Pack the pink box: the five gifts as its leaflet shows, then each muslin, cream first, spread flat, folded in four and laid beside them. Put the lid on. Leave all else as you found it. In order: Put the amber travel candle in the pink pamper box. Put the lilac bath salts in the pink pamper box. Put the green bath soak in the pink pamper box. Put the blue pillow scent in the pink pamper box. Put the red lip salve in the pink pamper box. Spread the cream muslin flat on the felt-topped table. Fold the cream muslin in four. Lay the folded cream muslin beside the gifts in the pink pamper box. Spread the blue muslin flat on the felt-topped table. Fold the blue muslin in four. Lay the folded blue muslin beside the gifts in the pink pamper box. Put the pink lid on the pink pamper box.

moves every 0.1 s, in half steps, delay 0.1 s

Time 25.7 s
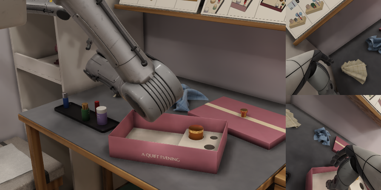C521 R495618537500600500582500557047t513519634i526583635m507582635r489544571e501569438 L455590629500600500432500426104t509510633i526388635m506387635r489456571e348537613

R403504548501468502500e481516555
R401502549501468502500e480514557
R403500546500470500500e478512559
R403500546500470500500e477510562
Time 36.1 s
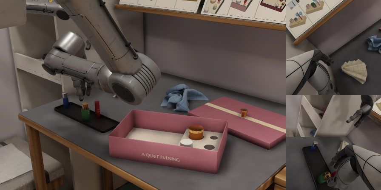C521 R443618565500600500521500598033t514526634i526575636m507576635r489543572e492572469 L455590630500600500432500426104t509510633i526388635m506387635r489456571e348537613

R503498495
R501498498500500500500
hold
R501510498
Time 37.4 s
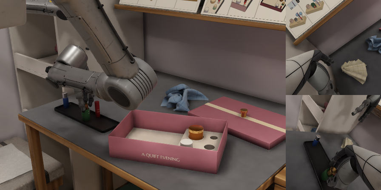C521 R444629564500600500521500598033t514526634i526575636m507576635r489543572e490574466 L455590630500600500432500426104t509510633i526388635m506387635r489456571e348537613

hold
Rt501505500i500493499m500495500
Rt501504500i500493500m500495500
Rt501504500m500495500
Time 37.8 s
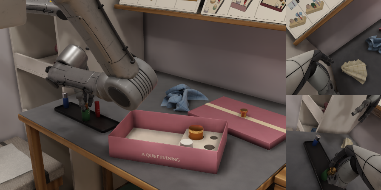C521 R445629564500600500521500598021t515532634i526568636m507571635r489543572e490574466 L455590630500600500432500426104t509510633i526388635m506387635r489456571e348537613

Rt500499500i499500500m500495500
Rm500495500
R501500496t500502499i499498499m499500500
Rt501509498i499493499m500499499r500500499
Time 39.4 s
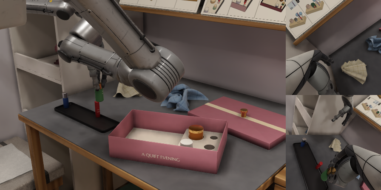C521 R462606553500600500524500597013t516534634i527564636m507564634r489545562e507565455 L455590629500600500432500426104t509510633i526388635m506387635r489456571e348537613

R592498434499504498500t501514496r500501499e547450413
R593498436499506498500t501514496e542446415
R593498436500506500500t501514496e536440416
R593498436500504500500t501514496e532436419
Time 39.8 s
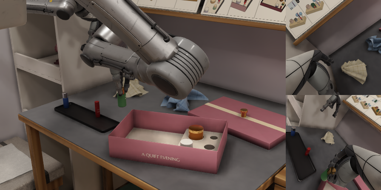C521 R482606540500600500527500596013t516534634i527564636m507564634r489546560e516555436 L455590629500600500432500426104t509510633i526388635m506387635r489456571e348537613

R594498434500504500500e529432422
R592498434500506500500
R593498436500506500500
R591498437499506498500
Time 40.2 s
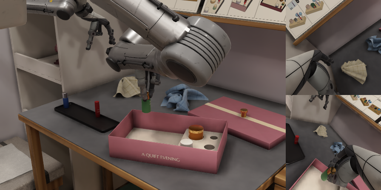C521 R502606526500600500531500595013t516534634i527564636m507564634r489546560e522541419 L455590629500600500432500426104t509510633i526388635m506387635r489456571e348537613

R593498436t501514496i497489496m500498500
R593498436500504500500e512428451
R593498436500506500500e510430460
R593498436500506500500
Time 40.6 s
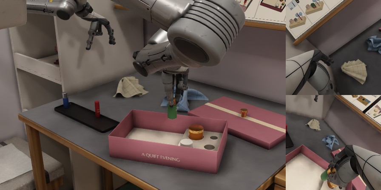C521 R522606514500600500534500594014t516534634i526564636m507564635r489546560e524527406 L455590629500600500432500426104t509510633i526388635m506387635r489456571e348537613

R589504437500506500500
R584516441
R563538456499504498500
R531564477
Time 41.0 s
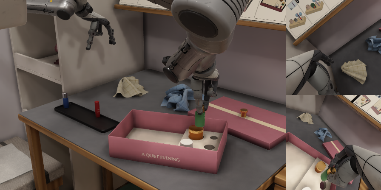C521 R541608501500600500537500593014t516534634i526564636m507564635r489546560e525516400 L455590629500600500432500426104t509510633i526388635m506387635r489456571e348537613

R506562492
R498532499
hold
hold
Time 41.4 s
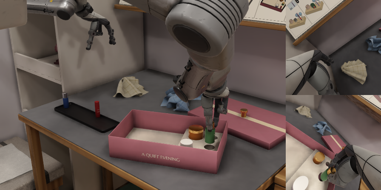C521 R546618498500600500538500592013t516534634i526564636m507564635r489546560e523523400 L455590629500600500432500426104t509510633i526388635m506387635r489456571e348537613

hold
hold
R499512504
R500524508
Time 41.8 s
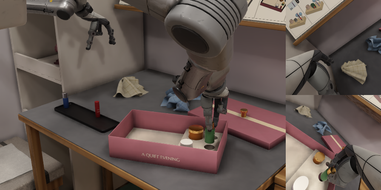C521 R545618498500600500538500592013t516534634i526564636m507564635r489546560e522523400 L455590629500600500432500426104t509510633i526388635m506387635r489456571e348537613

R498532507
R497532503
R498532499
R498528499
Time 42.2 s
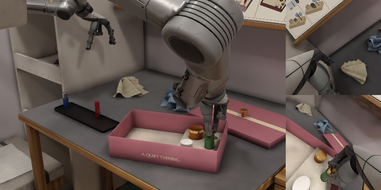C521 R546625499500600500538500592013t516534634i526564636m507564635r489546560e521528402 L455590629500600500432500426104t509510633i526388635m506387635r489456571e348537613

R498516499
hold
R498500499500500500500
hold
hold
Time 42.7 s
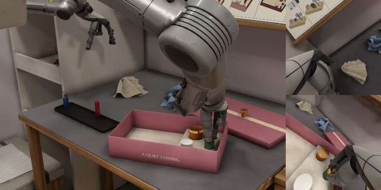C521 R545629499500600500538500592013t516534634i526564636m507564635r489546560e520532403 L455590629500600500432500426104t509510633i526388635m506387635r489456571e348537613

Rt501510497i498491497m500499500
Rt500504499i499497499
Rt500499500i500501500m500501500
hold
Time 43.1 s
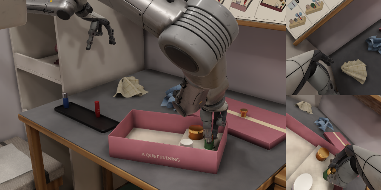C521 R545629499500600500538500592014t516533634i526564636m507563635r489546560e520532403 L455590629500600500432500426104t509510633i526388635m506387635r489456571e348537613

Ri500501500m500502500
Rt500499500i500501500m500502500
Rt500497500i500503500m500504501
Rt499494499i500508499m500508500r500499503
Ri499507499m500507500r500498506
Rt500498500i499504499m500504500r500498508
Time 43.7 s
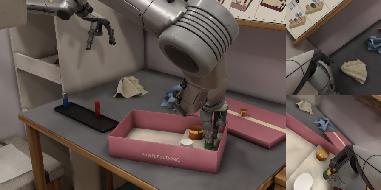C521 R545629499500600500538500592026t515528634i526571636m507570635r489546562e520532403 L455590629500600500432500426104t509510633i526388635m506387635r489456571e348537613

R498490501t500501501r500498507
R498460501t500503500i500499500r500499505
R494430502t500499500i500502500m500503500
R475424517r500500502
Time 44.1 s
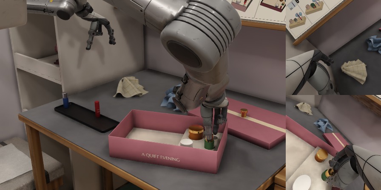C521 R546624499500600500538500592028t515528634i525573635m507572635r489543570e521530402 L455590629500600500432500426104t509510633i526388635m506387635r489456571e348537613

R453440533502500499500e512480505
R429466552504498499500
R417490561506498498500
R410502565506500498500
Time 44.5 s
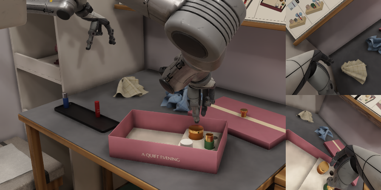C521 R535614507501600502538498593032t515526634i525575635m507575635r489543571e523525402 L455590629500600500432500426104t509510633i526388635m506387635r489456571e348537613

R410504565506500498500
R410502565505500497500e481572546
R410502565
R410502567504500499500
